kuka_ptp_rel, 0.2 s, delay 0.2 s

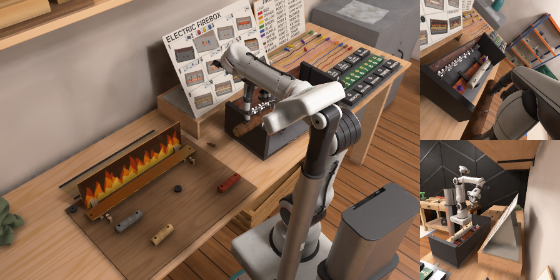R joints 0 -12 109 -69 103 48, 443 -125 265, -14 0 -99, 18 -98 -3, 75, tips 22 1 177, 22 132 179, 9 63 89, -14 60 80, -31 59 73. Torso joints 411. Base. Camera -438 666 1199, 61 -40 -68, -54 -84 0

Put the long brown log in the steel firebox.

PTP_REL {A1 5.28, A2 4.76, A3 -5.68, A4 1.47, A5 -2.85, A6 -3.21}
GRIP(59.9)
